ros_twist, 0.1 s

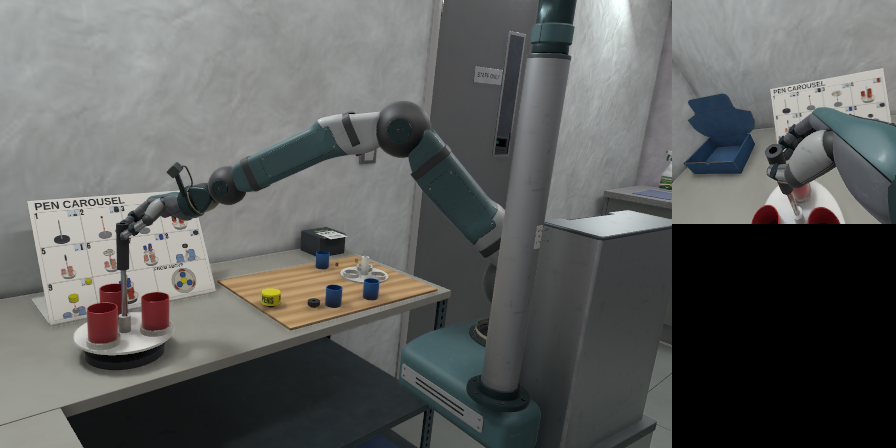R 600 542 263, 6 81 -59, 100 -9 -1, 17, tips 15 28 124, 21 59 126, 4 60 125. Camera -502 788 564, 80 -55 -24, -55 -83 7

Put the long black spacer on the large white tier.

twist: {linear: {x: 0.002, y: -0.009, z: -0.191}, angular: {x: 0.00, y: 0.00, z: 0.00}}
gripper: {position: 0.002}
thumb: {thumb_x: 0.000, thumb_y: 0.000, thumb_z: 0.000}
index: {index_x: 0.000, index_y: 0.000, index_z: 0.000}
middle: {middle_x: 0.000, middle_y: 0.000, middle_z: 0.000}
